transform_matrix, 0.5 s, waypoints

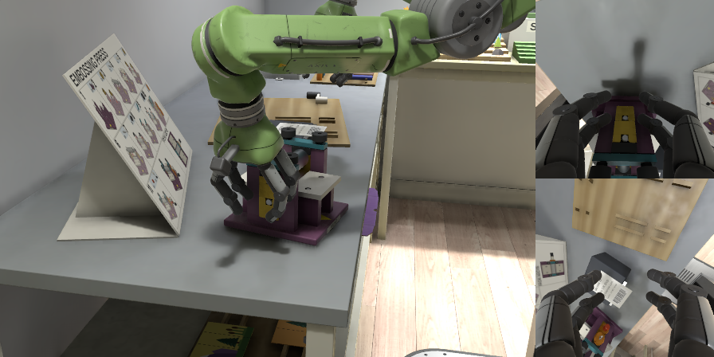R 439 -125 971, 24 11 -96, -85 -46 -27, 63, tips 19 -39 147, 18 39 146, -18 40 147, -18 -39 146. L 464 341 872, -7 -29 -96, 97 -24 0, 38, tips 18 27 146, 18 -27 147, -18 -27 147, -18 28 147. Base. Camera 276 1134 1229, 20 -91 -36, -98 -22 0
right matrix: 0.472 -0.848 0.241 0.439 -0.882 -0.458 0.115 -0.125 0.013 -0.267 -0.964 0.971; gripper: 0.063; thumb: 0.019 -0.039 0.147; index: 0.018 0.039 0.146; middle: -0.018 0.040 0.147; ring: -0.018 -0.039 0.146
left matrix: 0.225 0.972 -0.071 0.464 0.928 -0.236 -0.287 0.341 -0.295 -0.001 -0.955 0.872; gripper: 0.038; thumb: 0.018 0.027 0.146; index: 0.018 -0.027 0.147; middle: -0.018 -0.027 0.147; ring: -0.018 0.028 0.147
base: 0.000 0.000 0.000

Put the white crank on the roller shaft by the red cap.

right matrix: 0.859 -0.497 0.124 0.463 -0.506 -0.861 0.054 -0.312 0.080 -0.109 -0.991 0.953; thumb: 0.019 -0.040 0.147; ring: -0.018 -0.040 0.146
left matrix: 0.225 0.972 -0.071 0.464 0.928 -0.236 -0.287 0.341 -0.295 -0.002 -0.955 0.872; gripper: 0.039; thumb: 0.018 0.027 0.147; ring: -0.018 0.027 0.146
